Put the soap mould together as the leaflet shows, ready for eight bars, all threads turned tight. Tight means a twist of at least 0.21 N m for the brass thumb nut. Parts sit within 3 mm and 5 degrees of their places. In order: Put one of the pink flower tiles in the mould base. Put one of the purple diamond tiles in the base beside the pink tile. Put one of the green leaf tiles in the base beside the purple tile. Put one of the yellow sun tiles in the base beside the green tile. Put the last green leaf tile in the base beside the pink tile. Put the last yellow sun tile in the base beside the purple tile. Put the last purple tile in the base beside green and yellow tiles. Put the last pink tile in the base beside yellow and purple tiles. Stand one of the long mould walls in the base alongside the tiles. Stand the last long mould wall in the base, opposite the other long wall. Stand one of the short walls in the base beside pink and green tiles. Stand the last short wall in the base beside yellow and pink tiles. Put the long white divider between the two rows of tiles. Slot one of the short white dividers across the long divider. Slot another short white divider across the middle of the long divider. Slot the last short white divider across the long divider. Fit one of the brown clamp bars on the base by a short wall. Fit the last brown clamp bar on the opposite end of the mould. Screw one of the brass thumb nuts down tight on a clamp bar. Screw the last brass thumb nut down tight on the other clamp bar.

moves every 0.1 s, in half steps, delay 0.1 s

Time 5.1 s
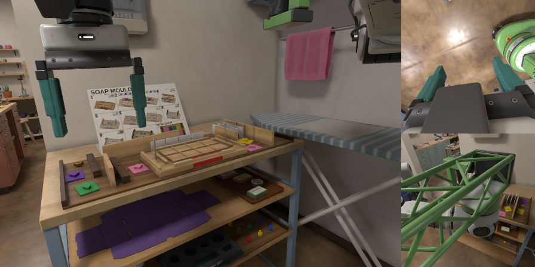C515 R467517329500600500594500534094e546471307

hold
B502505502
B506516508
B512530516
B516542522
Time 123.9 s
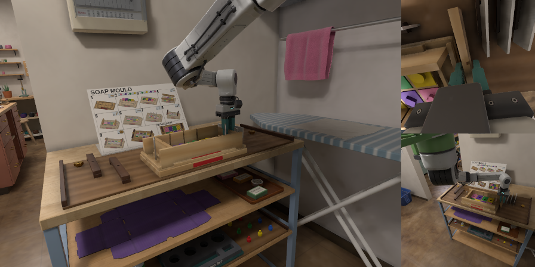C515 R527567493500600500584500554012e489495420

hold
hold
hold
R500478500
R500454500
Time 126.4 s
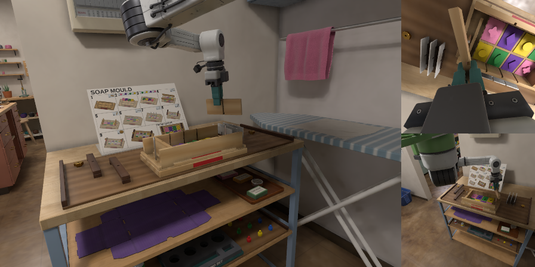C515 R515533479510599508440513421011e466469404

R485532491509562487500
R489536494508542488500
R493534494506524489500
R497526497505510491500
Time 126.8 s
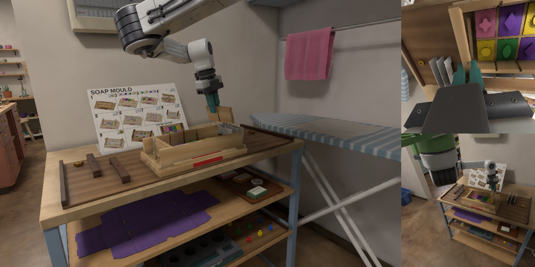C515 R513540478522597508419523446011e466476398

R497518499
R500510500
hold
hold
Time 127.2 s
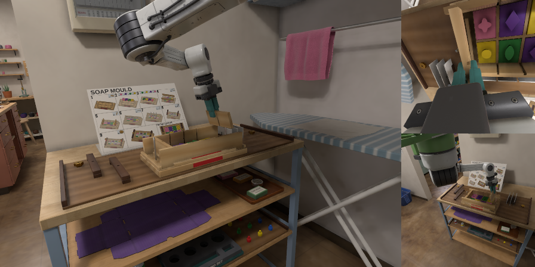C515 R513543478524597509419525447011e466478397

hold
R499506498500502500500
R499512498
R499514498
R500510500
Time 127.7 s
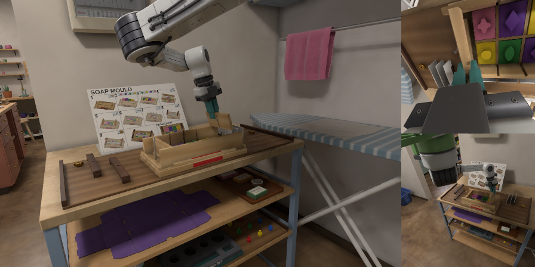C515 R512545478524597509419525448011e467479397

R499506503
R498504505
R499508503
R500516500503500503500
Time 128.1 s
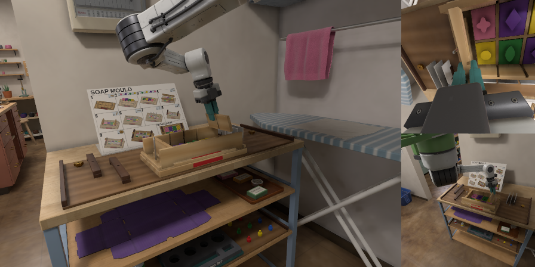C515 R512547478524597509419525448011e467480397

R501530497506500504500
R502542495506500504500e503518488
R503546497e506518493
R501542497
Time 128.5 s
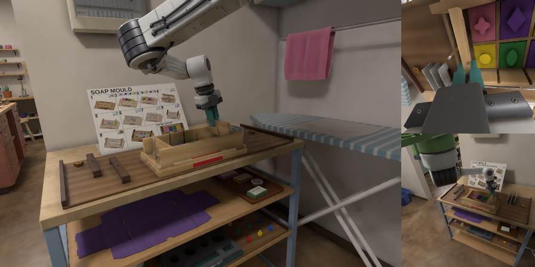C515 R512555478522597513418525448011e468484395

R499528498
R497516497
R497508497501500502500
R497504497499500503500
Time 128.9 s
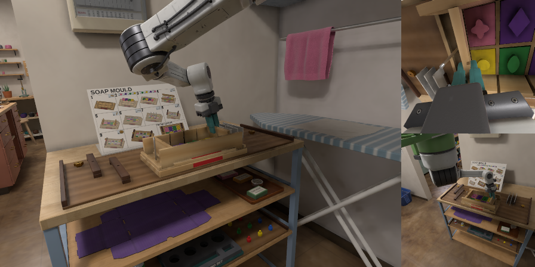C515 R512559477521597513418525449011e469486395

R503502501492500512500
R506504504485500525500
R510506507483500530500
R510506507484500527500
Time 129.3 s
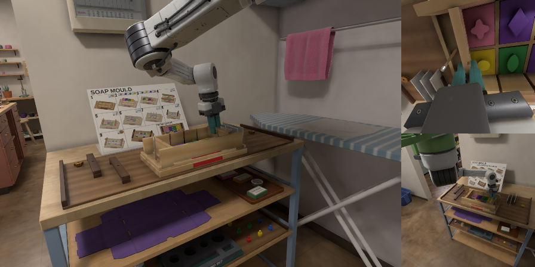C515 R513560478508600505416509447011e471482405

R506506504490500516500
R503506501
R502504499
R502502499500500500500
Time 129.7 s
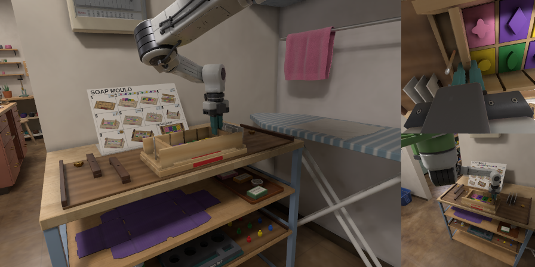C515 R514562479501600500415501447011e473480410

hold
hold
R502500499500500500512
hold
hold
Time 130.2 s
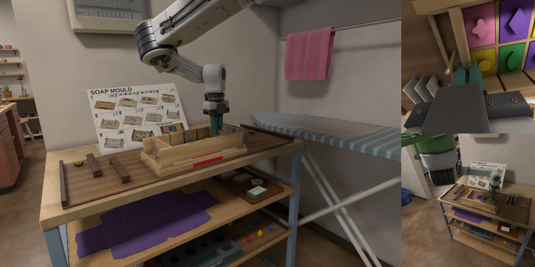C515 R514562479500600500415500447011e473480410

hold
hold
hold
hold
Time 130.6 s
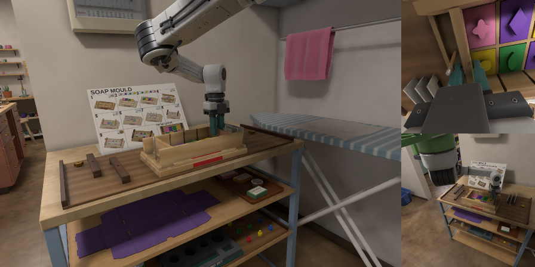C515 R514562478500600500415500447023e473480410

hold
R500480500
R500462500
R498450501e487468501
R494450501500494500500
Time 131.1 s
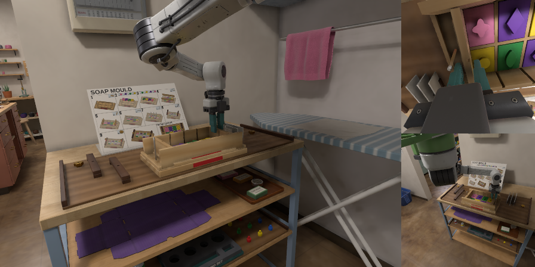C515 R514557478500600500415500447023e472477410

R480456505500476500500
R461466507500454500500
R437478511500428500500
R417488516500408500496e490500478
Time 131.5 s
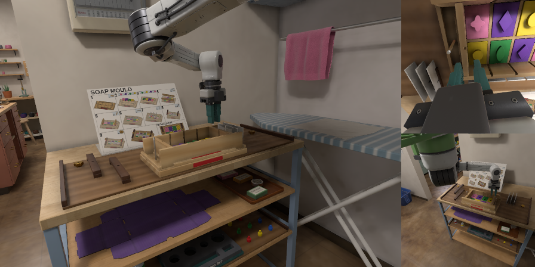C515 R508549480500600500430500429023e469474408

R409498518500396500500e493506479
R407504518500392500500e496508486
R406516517500394500500
R409526518501398502500
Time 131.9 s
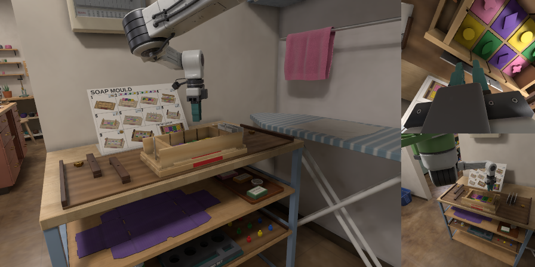C515 R489549483501600500497500400019e469476404

R427542514501416502500
R447552509500438500500
R471550504500464500500
R488540503501486502500e510514507
